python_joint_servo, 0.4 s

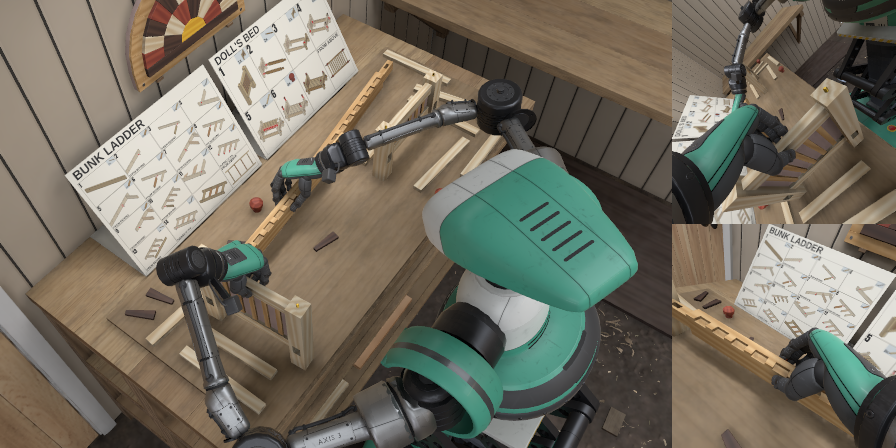R joints 97 49 -96 104 62 -37 60, 590 -55 99, 6 39 -92, 96 24 17, 18, tips 17 29 124, 21 64 126, 4 61 125, -12 58 121, -28 58 109. L joints 83 60 -51 98 120 -95 -56, 453 209 224, 0 -5 -100, 18 98 -4, 12, tips 17 -33 124, 21 -61 126, 3 -57 125, -12 -54 122, -28 -54 109. Torso joints 211. Base. Camera -42 623 1320, 34 -47 -82, -81 -58 0
right.servo_j([1.700, 0.850, -1.667, 1.812, 1.081, -0.646, 1.052])
right.gripper.move(0.018)
right.move_thumb(0.017, 0.029, 0.124)
right.move_index(0.021, 0.064, 0.126)
right.move_middle(0.004, 0.061, 0.125)
right.move_ring(-0.012, 0.058, 0.121)
right.move_little(-0.028, 0.058, 0.109)
left.servo_j([1.453, 1.040, -0.893, 1.708, 2.098, -1.662, -0.981])
left.gripper.move(0.012)
left.move_thumb(0.017, -0.033, 0.124)
left.move_index(0.021, -0.061, 0.126)
left.move_middle(0.003, -0.057, 0.125)
left.move_ring(-0.012, -0.054, 0.122)
left.move_little(-0.028, -0.054, 0.109)
torso.move(0.211)
base.move(0.000, 0.000, 0.000)

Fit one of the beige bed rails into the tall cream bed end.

right.servo_j([1.698, 0.838, -1.663, 1.813, 1.067, -0.654, 1.069])
right.gripper.move(0.003)
right.move_thumb(0.018, 0.059, 0.112)
right.move_index(0.021, 0.050, 0.121)
right.move_middle(0.004, 0.052, 0.121)
right.move_ring(-0.012, 0.054, 0.120)
left.servo_j([1.455, 1.041, -0.892, 1.710, 2.099, -1.663, -0.979])
left.gripper.move(0.000)
left.move_thumb(0.017, -0.066, 0.108)
left.move_index(0.020, -0.046, 0.121)
left.move_middle(0.005, -0.047, 0.121)
left.move_ring(-0.012, -0.047, 0.119)
